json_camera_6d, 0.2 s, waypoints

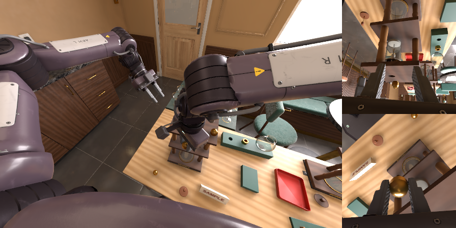R 54 110 411, 0 66 75, -54 -64 55, 27. L -61 -76 540, 57 78 26, 59 -61 53, 40. Base. Head 11 49. Camera 745, 0 -65 -76
{"right": {"position": [0.054, 0.110, 0.411], "rotation": [-0.843, 0.406, -0.354, -0.538, -0.636, 0.553], "gripper": 0.027}, "left": {"position": [-0.061, -0.076, 0.540], "rotation": [-0.572, 0.149, 0.807, 0.586, -0.614, 0.528], "gripper": 0.040}, "base": [0.000, 0.000, 0.000], "head": [0.195, 0.854]}

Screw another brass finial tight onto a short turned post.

{"right": {"position": [0.070, 0.063, 0.414], "rotation": [-0.795, 0.457, -0.398, -0.607, -0.599, 0.522], "gripper": 0.000}, "left": {"position": [-0.061, -0.077, 0.540], "rotation": [-0.572, 0.148, 0.807, 0.586, -0.614, 0.529], "gripper": 0.040}, "base": [0.000, 0.000, 0.000], "head": [0.195, 0.853]}
